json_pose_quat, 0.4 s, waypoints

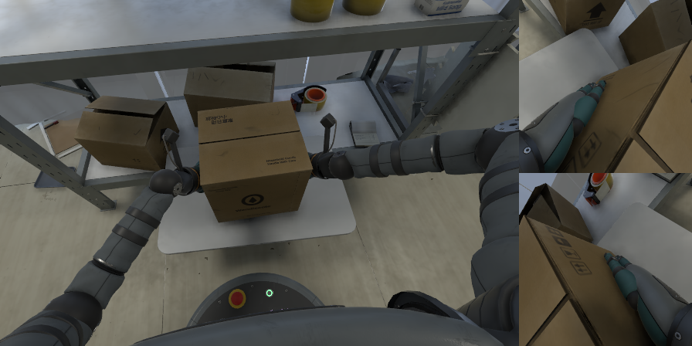R 485 -110 389, 28 88 -38, 52 -47 -71, 30, tips 57 103 75, 27 143 97, 4 154 102, -18 145 97, -40 123 85. L 485 20 387, 26 -88 -39, -48 -47 74, 30, tips 56 -104 74, 27 -143 97, 4 -153 102, -18 -144 98, -40 -124 85. Camera 120 -11 960, 50 -8 -86, -15 -99 0
{"right": {"position": [0.485, -0.110, 0.389], "rotation": [0.490, -0.814, -0.158, -0.268], "gripper": 0.030, "thumb": [0.057, 0.103, 0.075], "index": [0.027, 0.143, 0.097], "middle": [0.004, 0.154, 0.102], "ring": [-0.018, 0.145, 0.097], "little": [-0.040, 0.123, 0.085]}, "left": {"position": [0.485, 0.020, 0.387], "rotation": [0.494, 0.822, -0.146, 0.243], "gripper": 0.030, "thumb": [0.056, -0.104, 0.074], "index": [0.027, -0.143, 0.097], "middle": [0.004, -0.153, 0.102], "ring": [-0.018, -0.144, 0.098], "little": [-0.040, -0.124, 0.085]}}

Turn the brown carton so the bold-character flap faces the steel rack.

{"right": {"position": [0.483, -0.101, 0.381], "rotation": [0.492, -0.814, -0.165, -0.261], "gripper": 0.031, "thumb": [0.058, 0.103, 0.076], "index": [0.027, 0.144, 0.098], "middle": [0.005, 0.153, 0.102], "ring": [-0.018, 0.143, 0.099], "little": [-0.040, 0.123, 0.086]}, "left": {"position": [0.484, 0.011, 0.381], "rotation": [0.495, 0.821, -0.155, 0.240], "thumb": [0.058, -0.103, 0.075], "index": [0.026, -0.142, 0.099], "middle": [0.004, -0.152, 0.102]}}
